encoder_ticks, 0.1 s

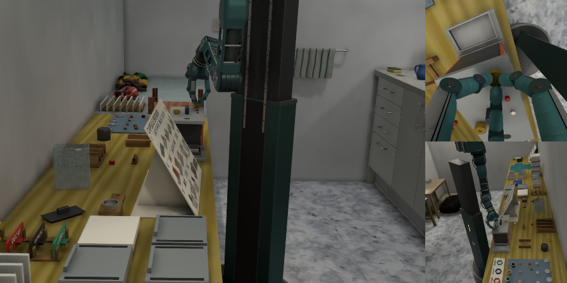R joints 123 1 117 17 -82 156, -83 -311 193, 1 1 -100, 10 99 1, 12, tips 0 -15 153, 12 7 151, -12 7 152. Torso joints 837. Base. Camera 1470 1143 620, -72 -63 -27, -66 75 3
3448,2063,3377,2245,1111,3826,12,0,-15,153,12,7,151,-12,7,152,837,0,0,2048

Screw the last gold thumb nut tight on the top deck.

3460,2066,3379,2284,1091,3764,16,0,-16,152,15,8,153,-14,7,153,836,0,0,2048
